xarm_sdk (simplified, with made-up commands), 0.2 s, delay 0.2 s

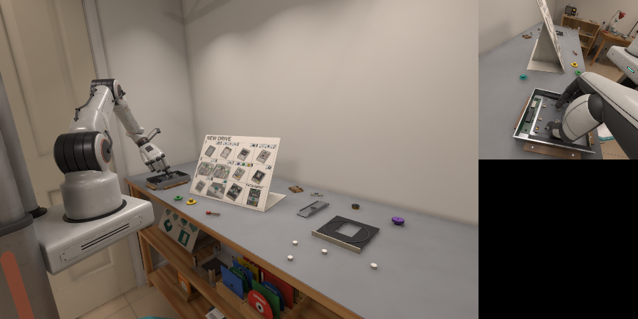R 594 305 59, 35 -14 -93, -42 -91 -2, 24, tips 22 35 177, 22 97 178, 9 64 89, -14 61 79, -31 60 72. Base. Camera -264 -755 419, 81 54 -23, 54 -84 -7
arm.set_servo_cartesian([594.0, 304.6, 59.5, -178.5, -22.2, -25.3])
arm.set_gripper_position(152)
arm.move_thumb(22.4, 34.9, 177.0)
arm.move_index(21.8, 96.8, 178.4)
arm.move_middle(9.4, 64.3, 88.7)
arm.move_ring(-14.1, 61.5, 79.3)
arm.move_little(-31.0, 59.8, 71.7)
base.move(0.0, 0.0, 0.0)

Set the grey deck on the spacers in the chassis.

arm.set_servo_cartesian([594.2, 304.0, 57.8, -178.0, -21.8, -25.3])
arm.set_gripper_position(57)
arm.move_thumb(23.1, 53.0, 173.0)
arm.move_index(24.1, 78.6, 173.9)
arm.move_middle(9.4, 63.7, 89.0)
arm.move_ring(-14.3, 61.9, 79.0)
arm.move_little(-30.6, 59.4, 71.9)
base.move(0.0, -0.1, 0.0)
